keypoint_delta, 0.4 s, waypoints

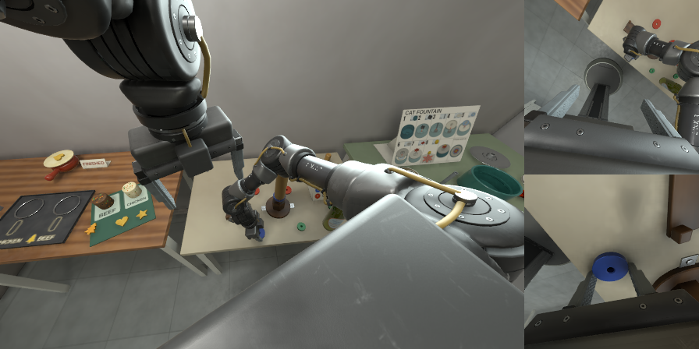R -10 803 308, 31 95 0, -1 0 100, 57. L -95 241 174, 0 100 0, 86 0 50, 110. Base. Camera 1493, 0 77 63, 100 0 0

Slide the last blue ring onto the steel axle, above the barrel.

R503358512468500487519499458 L500500501
